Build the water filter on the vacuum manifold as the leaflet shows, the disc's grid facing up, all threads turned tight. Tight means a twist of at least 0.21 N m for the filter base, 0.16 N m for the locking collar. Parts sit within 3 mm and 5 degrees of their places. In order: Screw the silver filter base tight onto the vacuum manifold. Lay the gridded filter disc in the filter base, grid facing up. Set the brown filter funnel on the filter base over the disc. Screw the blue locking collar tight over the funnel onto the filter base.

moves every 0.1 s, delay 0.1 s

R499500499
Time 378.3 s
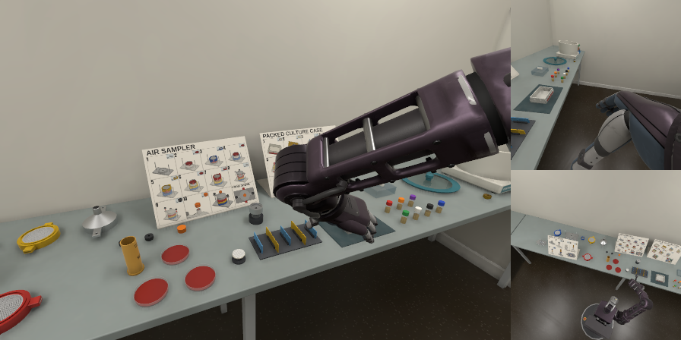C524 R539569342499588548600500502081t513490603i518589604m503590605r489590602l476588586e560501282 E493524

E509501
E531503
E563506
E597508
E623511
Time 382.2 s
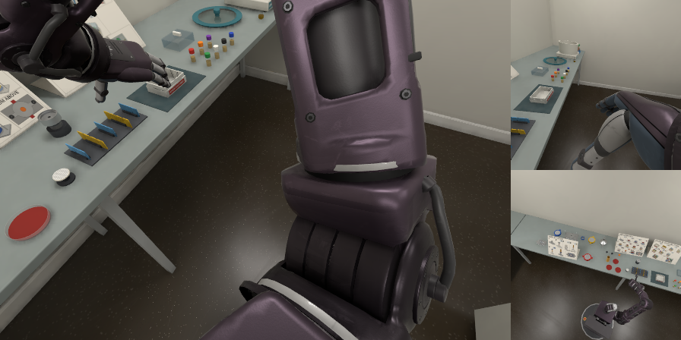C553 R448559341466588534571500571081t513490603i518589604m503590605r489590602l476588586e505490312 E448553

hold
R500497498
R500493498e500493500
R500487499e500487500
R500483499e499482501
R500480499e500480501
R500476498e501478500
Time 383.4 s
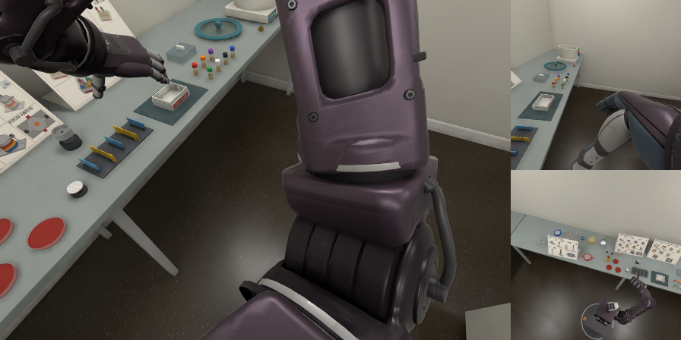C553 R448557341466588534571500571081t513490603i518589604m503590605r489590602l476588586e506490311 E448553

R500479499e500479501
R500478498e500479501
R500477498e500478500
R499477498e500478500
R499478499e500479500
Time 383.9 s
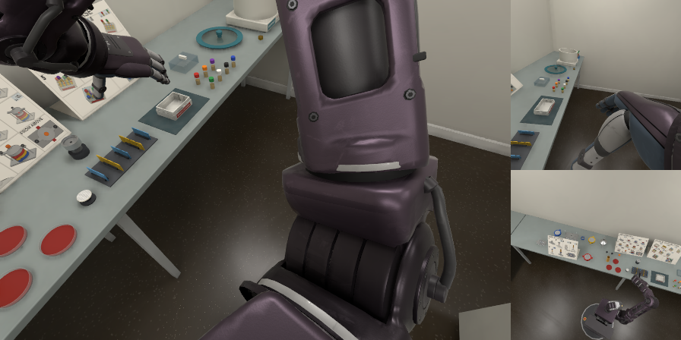C553 R448557341466588534571500571081t513490603i518589604m503590605r489590602l476588586e506490311 E448553

R500480499e500480500
R500480499e500480500
R500479498e500479500
R500477498e500479500
R500479498e500480501
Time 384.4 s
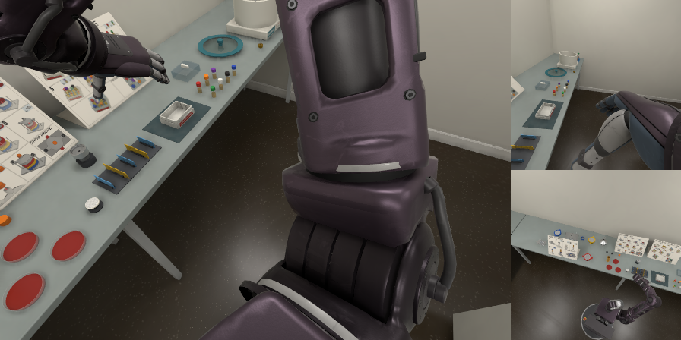C553 R448557341466588534571500571081t513490603i518589604m503590605r489590602l476588586e506490311 E448553

R500479499e500480501
R499480499e500479500
R499479499e500479500
R500479498e500479500
R500479498e500479501
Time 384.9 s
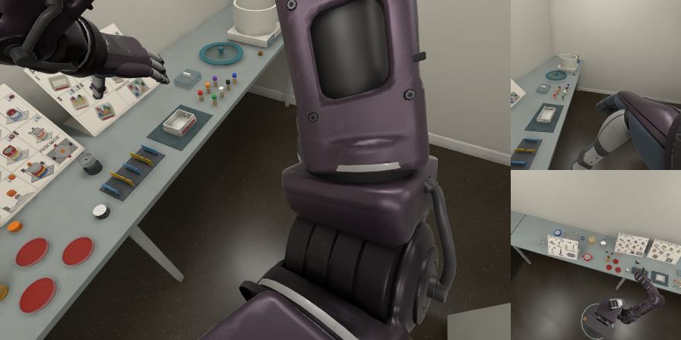C553 R448557341466588534571500571081t513490603i518589604m503590605r489590602l476588586e506490311 E448553

R500478498e500478501
R500477499e500478500
R500479499e500479500
R500483498e499480501
R500487498e498484502
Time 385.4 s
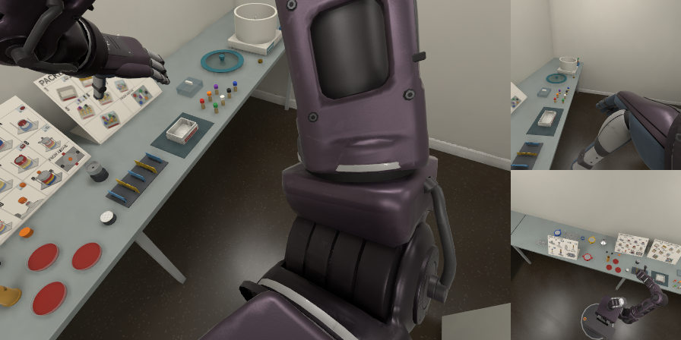C553 R448557341466588534571500571081t513490603i518589604m503590605r489590602l476588586e506490311 E448553

R499492499e499490501
R499496499
hold
hold
R500499498
hold
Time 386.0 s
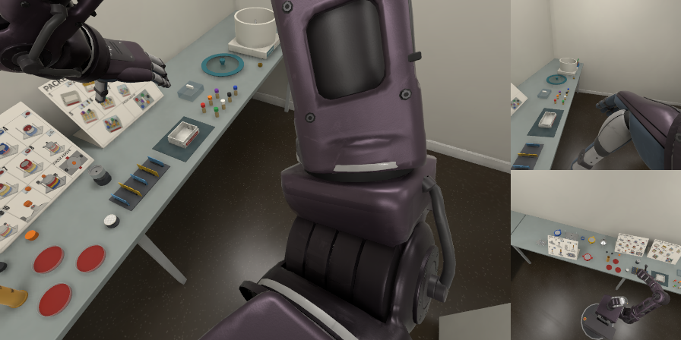C553 R448559341466588534571500571081t513490603i518589604m503590605r489590602l476588586e505490311 E448553

hold
R499504497498501500500
R499514494492503502500
R498527490485507503500
R498539485477511505500e498524527
R498548478470515506500e499534534
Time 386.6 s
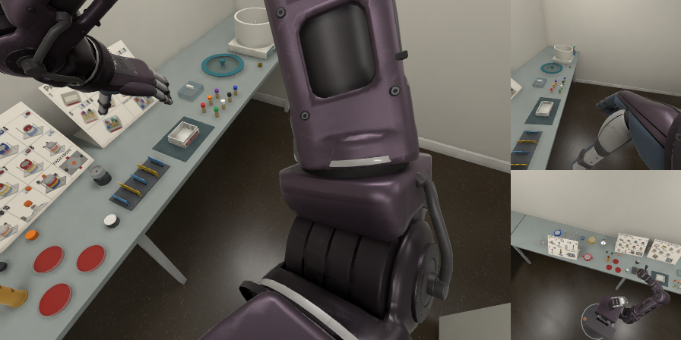C553 R448565339465590526574509567081t513490603i518589604m503590605r489590602l476588586e504493315 E448553

R499553473464520506500e502542537
R500554468459525506500e505549537
R500550465457530505500e510554536
R501543466455535503500e515559533
R501536471455539501500e521560528
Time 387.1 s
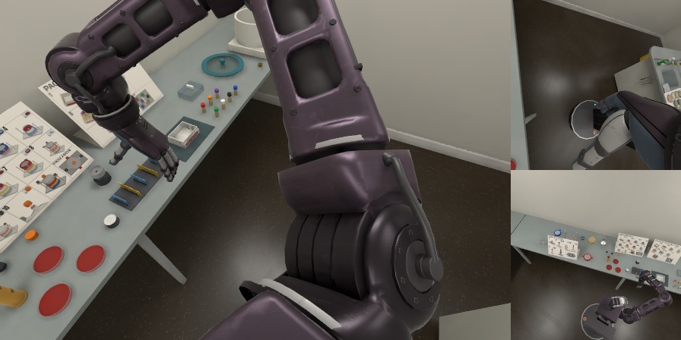C553 R447594321455586477588547504081t513490603i518589604m503590605r489590602l476588586e505515333 E448553

R501529480457541499500e527559522
R502524491460542497500e533556516
R503520501464540495500e533550510
R505517509469537494500e532539504
R507515514474534494500e531531500
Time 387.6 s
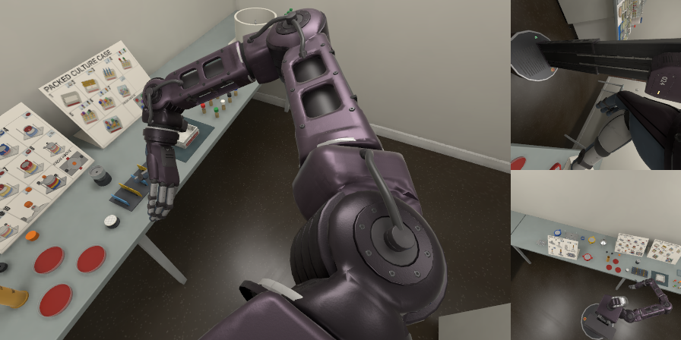C553 R447608315434565463558514420081t513490603i518589604m503590605r489590602l476588586e518546343 E448553

R508512516480528495500e527524499
R507509515485522495500e521517498
R505506510490514497500e514511498
R503503504495507499500e507506499
Re505502499
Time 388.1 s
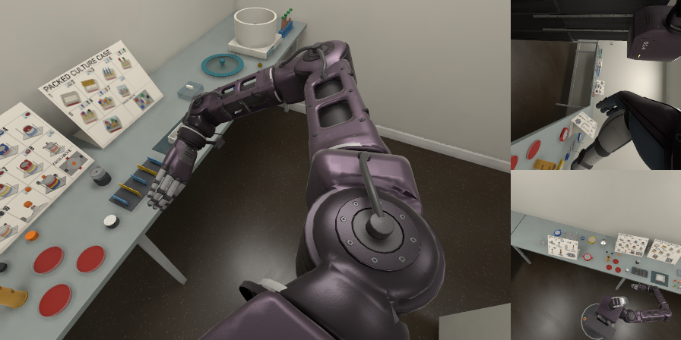C553 R450613323426561473521483404081t513490603i518589604m503590605r489590602l476588586e530556342 E448553

hold
hold
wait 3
R499499497
hold
hold
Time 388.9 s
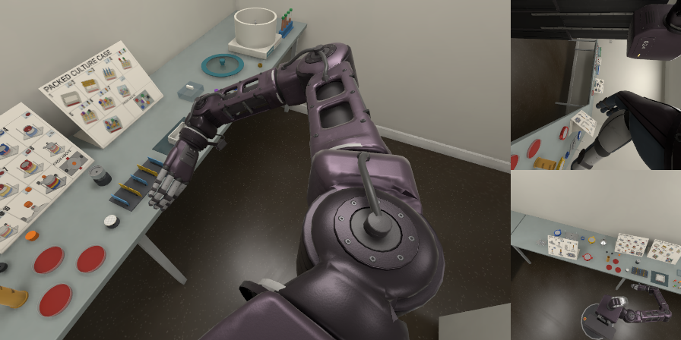C553 R450613323426561473521483404081t513490603i518589604m503590605r489590602l476588586e531557342 E448553

hold
hold
R500500497497502499500
R499500495492505498500
R498501494486509496500
R497502494480512495500
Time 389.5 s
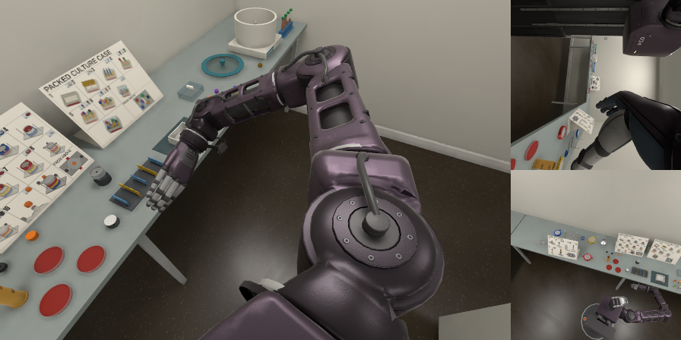C553 R450613322426561472516475404081t513490603i518589604m503590605r489590602l476588586e532558342 E448553

R497503494475516493500
R497504497470519491500e509521496
R498506502465523490500e512525494
R500509508461525489500e515525492
R503513515458528488500
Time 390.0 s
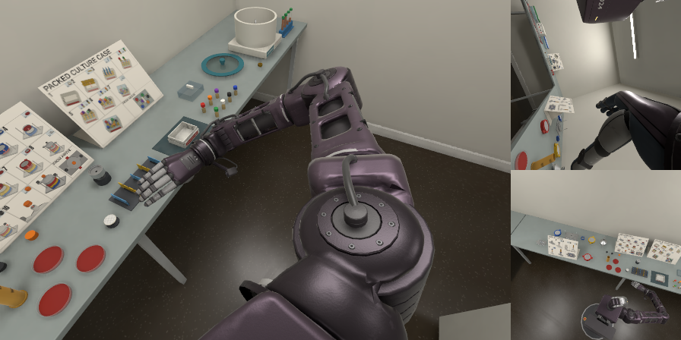C553 R448615321424556466479430432081t513490603i518589604m503590605r489590602l476588586e535566340 E448553

R507519523456530488500
R513526530455532488500e519522488
R521532535454533488500e522521486
R531539539454535488500e524518485
R540543540457536489500e524514485
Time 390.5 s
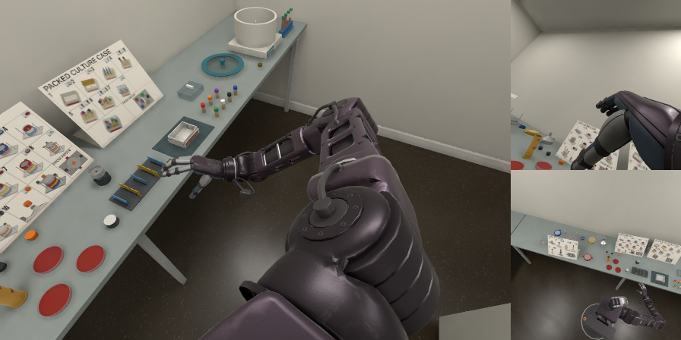C553 R455628337417546469447419523081t513490603i518589604m503590605r489590602l476588586e544578335 E448553

R549547538459536490500e523512485
R556548534463536491500e523509485
R560546529467535493500e521506486
R563542524471533494500e519504487
R561536518476530495500e517502489
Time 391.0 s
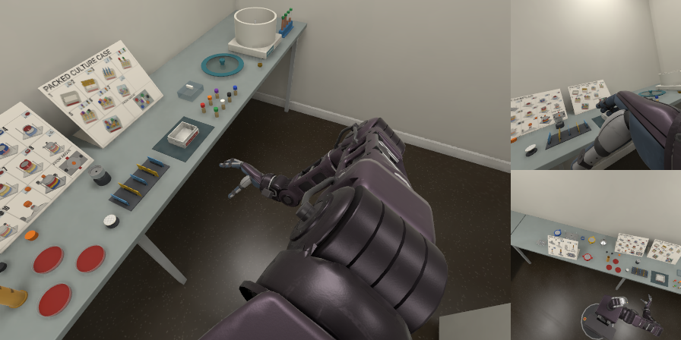C553 R483652356411545494478469592081t513490603i518589604m503590605r489590602l476588586e556583327 E448553

R556531512481526495500e514501491
R549525508485522496500e512500492
R538517505489518497500
R526511502493512498500
R513506501496507499500
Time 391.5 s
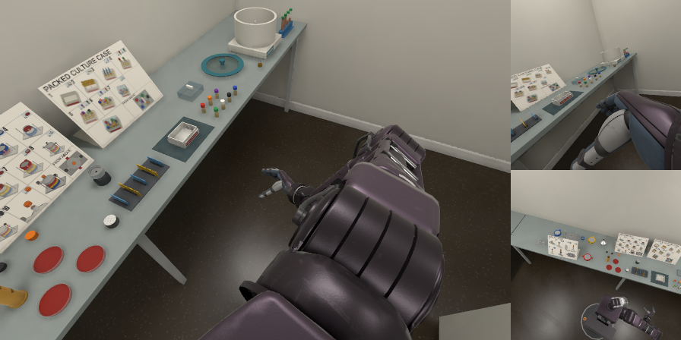C553 R509666362416552515516498599081t513490603i518589604m503590605r489590602l476588586e563584323 E448553

R504502500
hold
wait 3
R498499500
hold
hold
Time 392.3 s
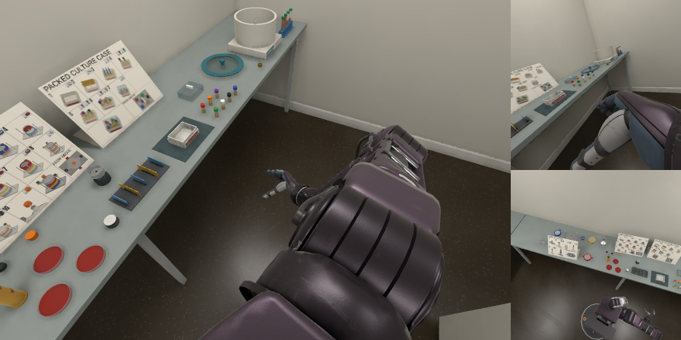C553 R511667362417553517520500598081t513490603i518589604m503590605r489590602l476588586e563584322 E448553

hold
B500499501
B501496505
B503491511
B505486518
B507480526
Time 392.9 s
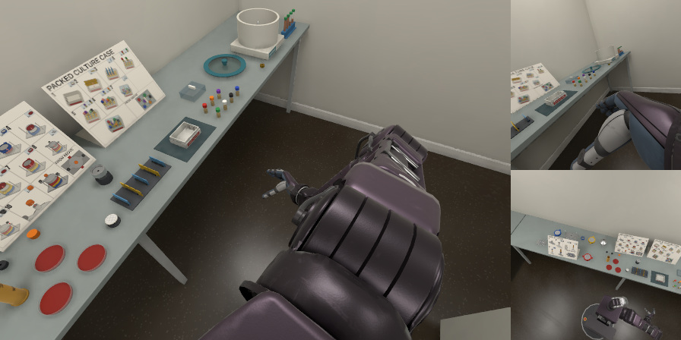C552 R511666363417553517520500598081t513490603i518589604m503590605r489590602l476588586e563584323 E448553

B509474533
B510469539
B512465544
B514461551
B516457556
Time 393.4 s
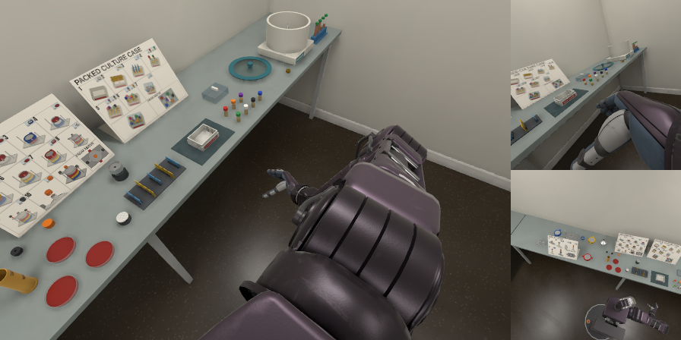C553 R511667363417553517520500598081t513490603i518589604m503590605r489590602l476588586e563584323 E448553

B517454560
B518451564
B519448568
B520447569
B521445571
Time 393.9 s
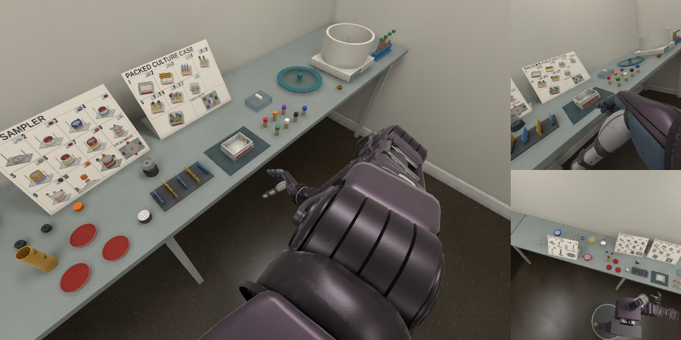C553 R511667363417553517520500598081t513490603i518589604m503590605r489590602l476588586e563584323 E448553

B521444572
B521444573
B521443574
B521446571
B521446570
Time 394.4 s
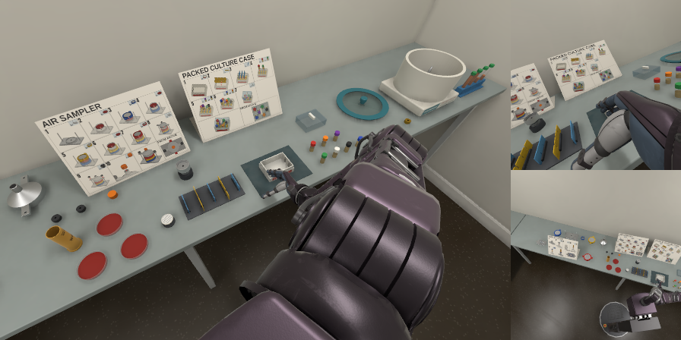C553 R511667363417553517520500598081t513490603i518589604m503590605r489590602l476588586e563584322 E448553

B520447569
B518450565
B517453562
B516456556
R498499498 B514460552
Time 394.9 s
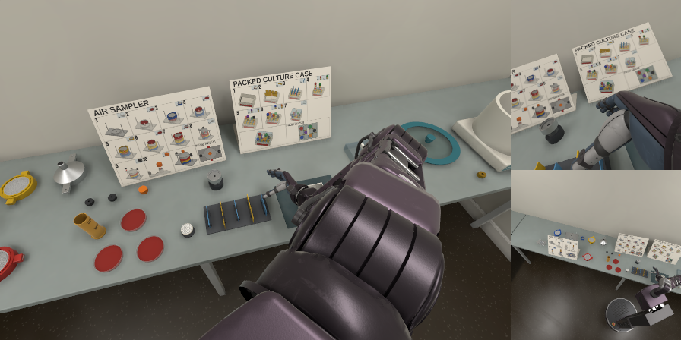C553 R511667362417553517520500598081t513490603i518589604m503590605r489590602l476588586e563583322 E448553

B513464547
B511468541
B509473534
B507478528
B505484521
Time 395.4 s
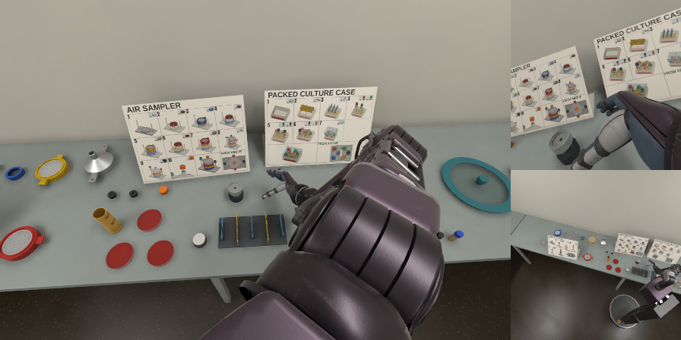C553 R511667362417553517520500598081t513490603i518589604m503590605r489590602l476588586e563584321 E448553

B504489514
B502495507
hold
hold
hold
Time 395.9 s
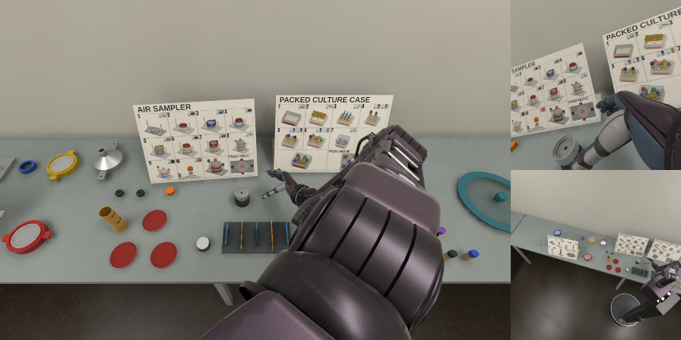C553 R511667362417553517520500598081t513490603i518589604m503590605r489590602l476588586e563584322 E448553

hold
hold
hold
hold
hold
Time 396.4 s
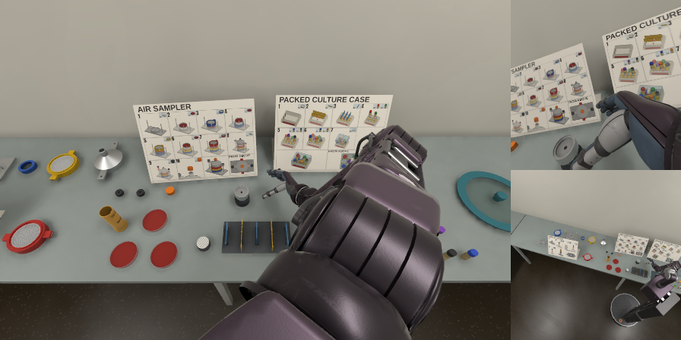C553 R511667363417553517520500598081t513490603i518589604m503590605r489590602l476588586e563584322 E448553

hold
Rr500497501
Ri501500500m501500500r500480500l501490505
Ri502500500r501451484l504464503
Rm502500500r502449462l506447484
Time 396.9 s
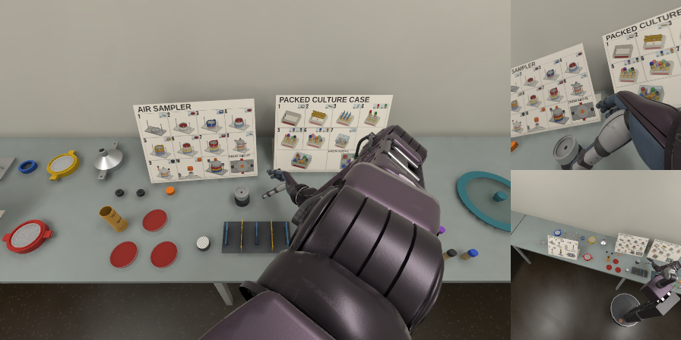C553 R511667363417553517520500598081t513490603i518589604m504590605r489577603l477582589e563584322 E448553

Rr502468457l505458462
Rl502482464
hold
Rr500500498l500501493
Rt500505501i500492501m500495500r500500497l500500496
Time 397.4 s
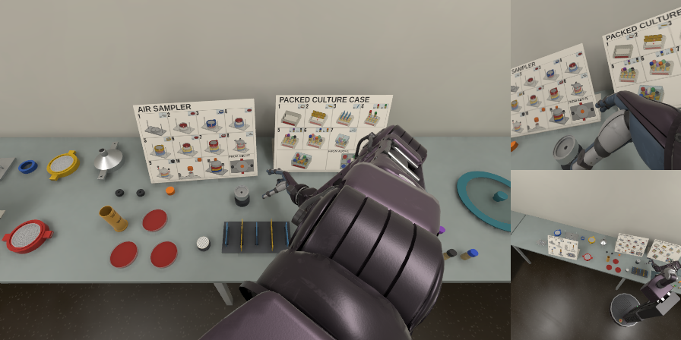C553 R511667363417553517520500598081t513489603i520589604m505590605r492533559l482533553e563584322 E448553

hold
Rt500506501m500495500
Rt500505500i500498500m500495500
Rt500505501i500498500m500498500r500500499
Rt500501500i500499500m500499500
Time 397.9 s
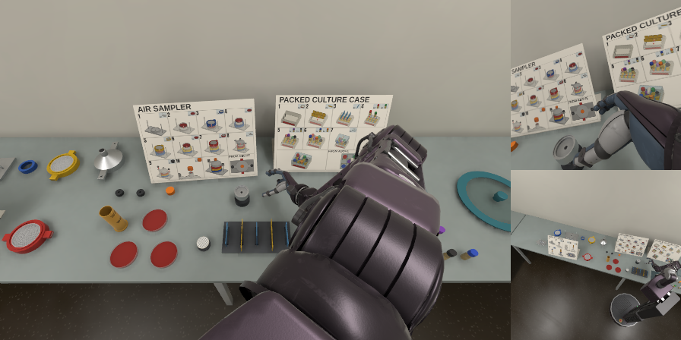C553 R511667363417553517520500598072t513497604i520581605m505583605r492533556l482533550e563584322 E448553

Rt500501500m500498500
Ri500501500
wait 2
R493505499t500499500
R485511499500501500500
R478518500
R473522500500502499500
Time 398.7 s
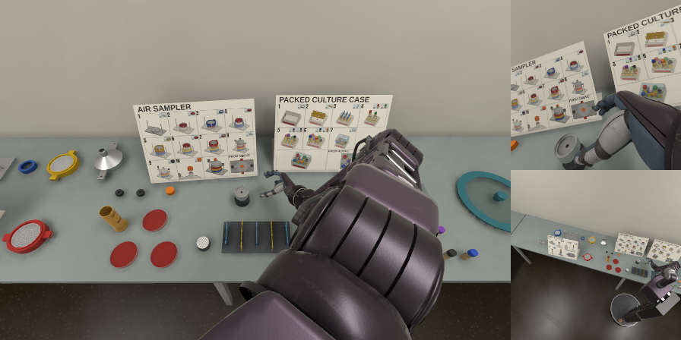C553 R508669363417552517520500598070t513498605i520581605m505580605r492533555l482533550e562586322 E448553

R471522501
R471521501
R475517502
R478514503
R485510502
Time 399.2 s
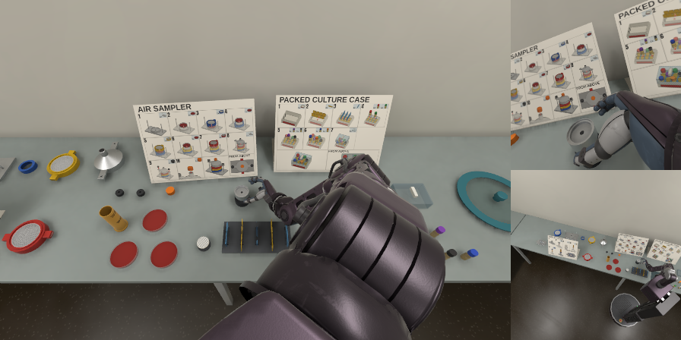C553 R495680364417553519522500598070t513498605i520581605m505580605r492533555l482533550e552600318 E448553

R489506501
hold
R498500500
hold
hold
hold
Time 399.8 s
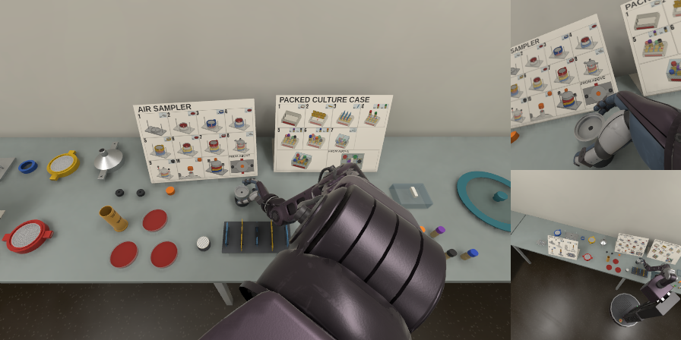C553 R490683365417553519522500598070t513498605i520581605m505580605r492533555l482533550e547603317 E448553

Rt500505500i500495500m500495500
hold
Ri500495500m500495500
Rt500504500i500495500m500495500
Rt500504500i500495500m500495500
Rt500504500i500495500m500495500
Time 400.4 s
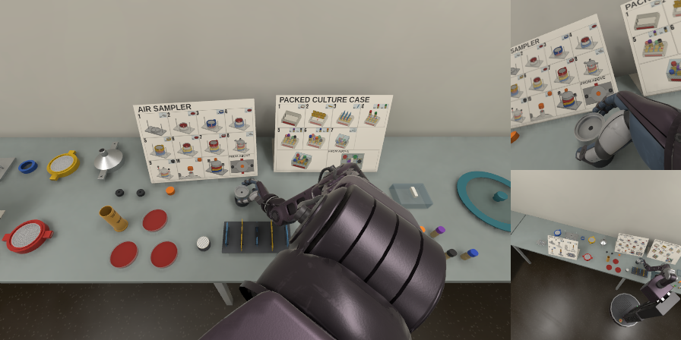C553 R490683365417553519522500598057t513504605i519573605m505573605r492533555l482533550e547603317 E448553

Rt500504500i500495500m500495500
Rt500504500i500495500m500495500
Rt500504500i500495500m500495500
Rt500501500i501500500m500499500
Rt500507500i500498500m500497499
Rt500513499i500495500m500495499r500500498l501500498
Rt501516498i499493499m500493498
Rr500500497
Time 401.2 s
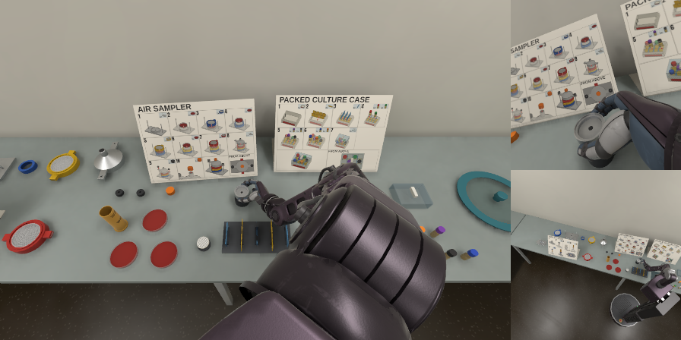C553 R490683365417553519522500598047t513508605i520568606m505568605r492533555l482533549e547603317 E448553

R500495500t501516498i499491499m500491498l501500498
R500486499r500500498
R500475500r500500498l500500498
R500467499
R499462496500496500500r500500498l500500498
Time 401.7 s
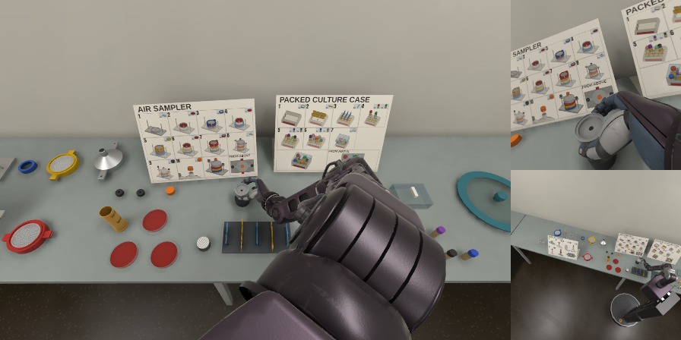C553 R490678364417553519522500597046t512509604i519567605m505568605r492533552l483533546e551599318 E448553

R496459492500487500500e517463517
R494457488501478501500t503516498r500501498l500501498
R492458483500471501500
R491460480500467500500
R491460480500465500500
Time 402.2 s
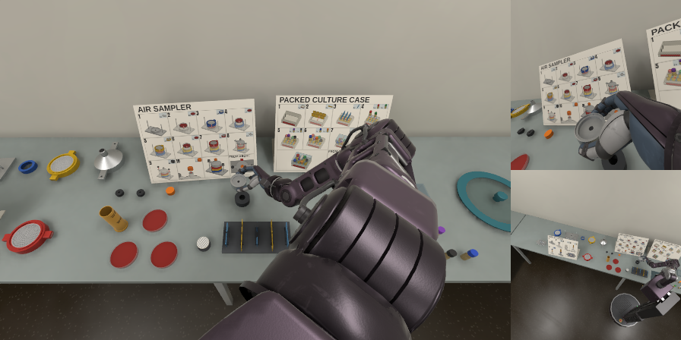C553 R488658359415553496495500600046t512509604i519567605m505568605r492534549l482534544e560581326 E448553

R491461480500465500500r500501499l500501499
R490461480500465500500
R489461479500466500500
R490461479500466500500
R490462479499466500500t503516498r499501499
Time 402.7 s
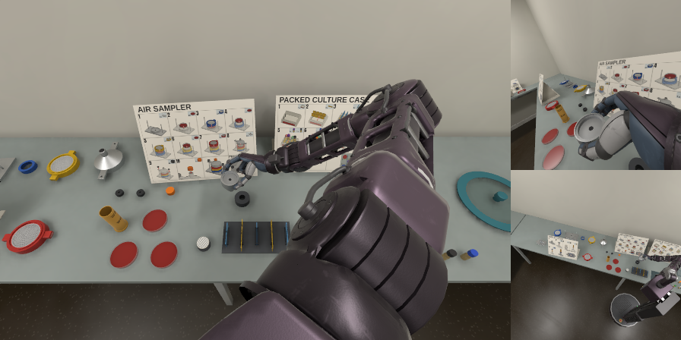C553 R483637347433553448438499578046t512509604i519567605m505568605r492535548l482535543e563565330 E448553

R490462479499465499500
R489462479500465499500
R488461479500465499500
R488462479500466499500
R487462478500467499500
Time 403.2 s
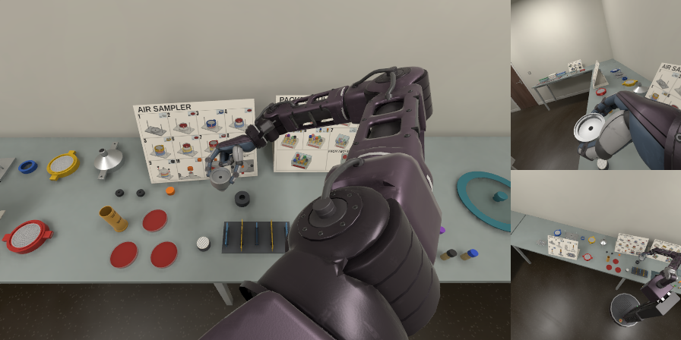C553 R480617335476553419404499528046t513508604i519567605m505567605r491536547l482535543e559561333 E448553

R488465480500470499500
R490470483500474499500
R492477487500480500500
R494484490500487500500e484497506
R497491493500493500500e491494504
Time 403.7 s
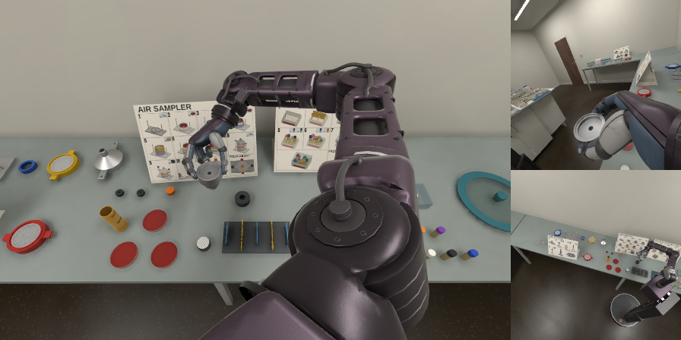C553 R476601326518554418402500478046t513508604i519567605m505567605r491536547l482535543e547563338 E448553

Re496496502
R500498498
R500498499500500500500
hold
R499499499
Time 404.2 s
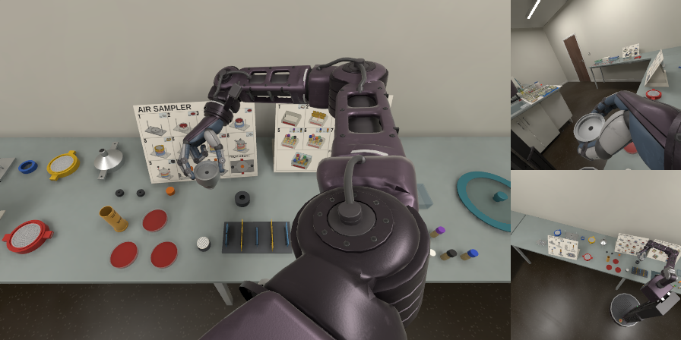C553 R476599325524553419404500472046t513508604i519567605m505567605r491536547l482535543e544562339 E448553

B501501500
B502502500
B505503500
B508505500
B512508500
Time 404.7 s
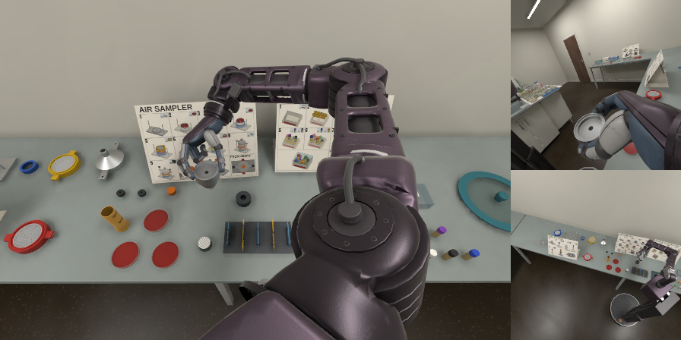C553 R475599325524554419404500472046t513508604i519567605m505567605r491536547l482535543e544562339 E448553

B514510500
B517512500
Rt501516498i500492499m500492499 B519513501
B522515501
B524516500
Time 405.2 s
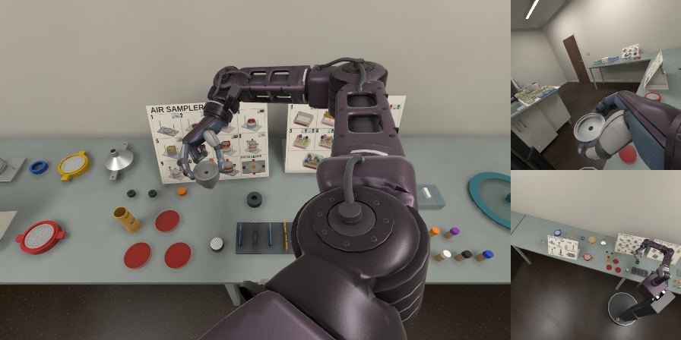C553 R476599325524553419404500472046t513508604i520567605m505567605r491536547l482535543e546562339 E448553

B527518500
B530520500
B533523500
B534524501
B536525501
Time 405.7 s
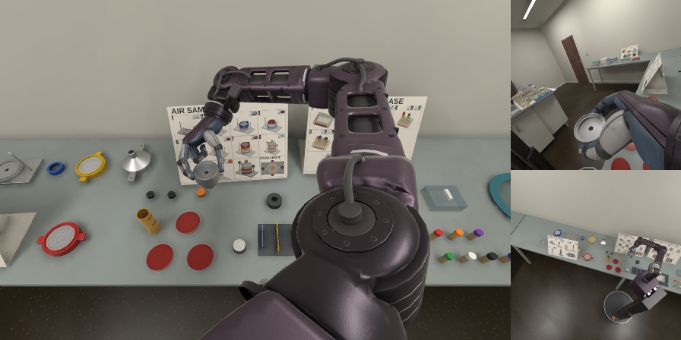C553 R475599325524553419404500472046t512509604i520567605m505568605r491536547l482535543e546562339 E448553

B539526501
B541528500
B543530500
B545531501
Rt503516498 B548532501
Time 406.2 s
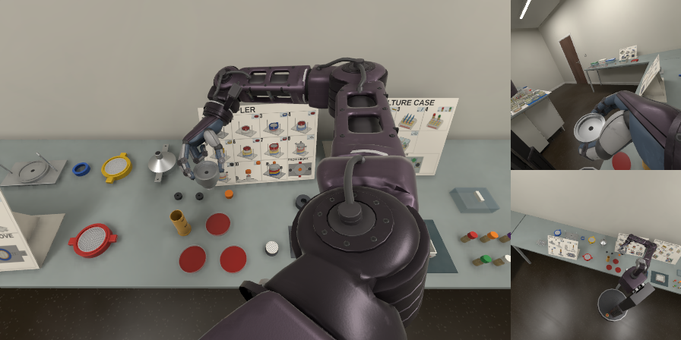C553 R476599325524553419404500472046t512509604i520567605m505568605r491536547l482535543e547562338 E448553

B550534501
B551535500
B552536501
B554537501
B555538501
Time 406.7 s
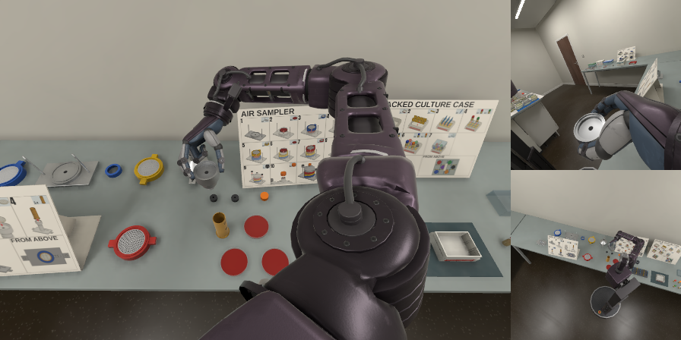C553 R476599325524553419404500472046t513508604i520567605m505567605r491536547l482535543e548562339 E448553

B557539500
B559540501
B559540501
B560541501
B560541500
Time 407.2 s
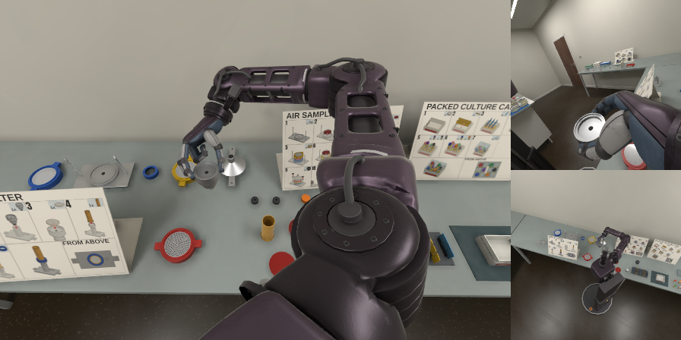C553 R476599325524553419404500472046t513508604i520567605m505567605r491536547l482535543e548562339 E448553

R501499498 B562543501
B561542501
B562542501
B563543501
B563543501
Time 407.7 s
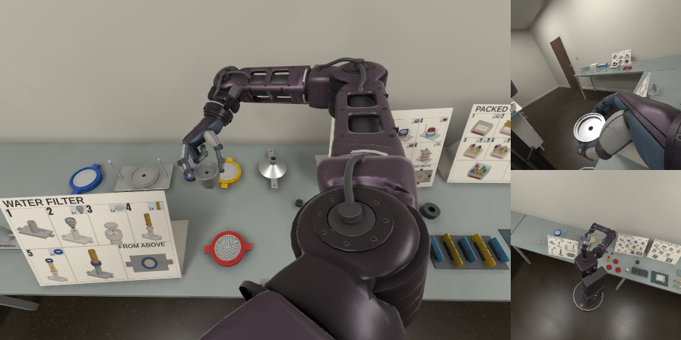C553 R476599325524553419404500472046t513508604i520567605m505567605r491536547l482535543e548562339 E448553

B562543501
B563543501
B563543501
B563543500
B561542500
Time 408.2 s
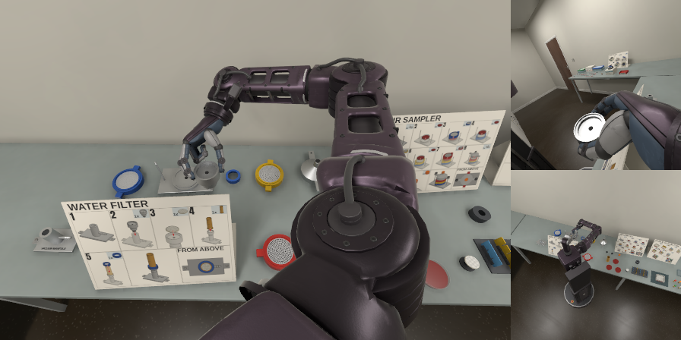C553 R476599325524553419404500472046t513508604i520567605m505567605r491536547l482535543e548562339 E448553

B562542501
B560541501
B561541501
B559541501
B558540501
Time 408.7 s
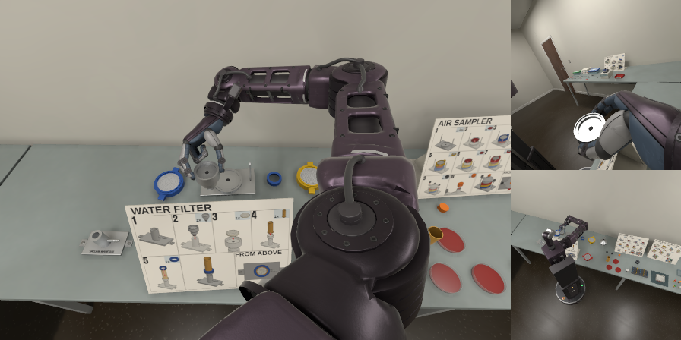C553 R476599325524553419404500472046t513508604i520567605m505567605r491536547l482535543e548562339 E448553

B557539501
B556538501
B554537500
B553536500
B552535501
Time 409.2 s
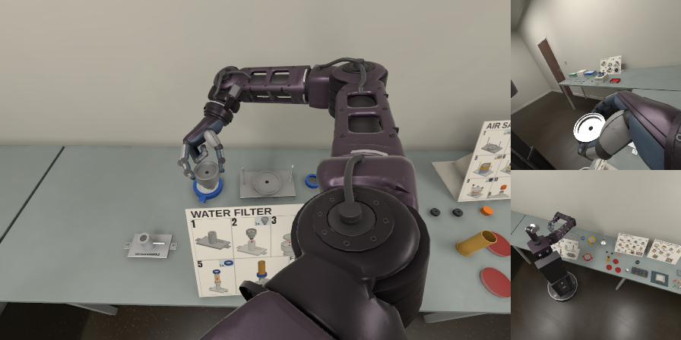C553 R476599325524553419404500472046t513508604i520567605m505567605r491536547l482535543e548562339 E448553

B549534501
B547533501
B545531500
B544530500
B542528501
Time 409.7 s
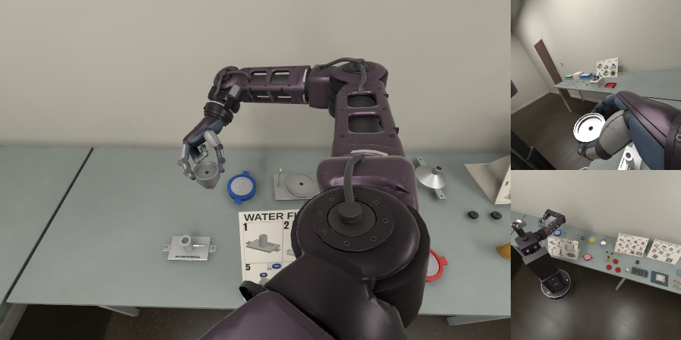C553 R476599325524553419404500472046t513508604i520567605m505567605r491536547l482535543e548562339 E448553

B540527501
B536525501
B534524500
B532522500
R501498498500500500500 B530520500
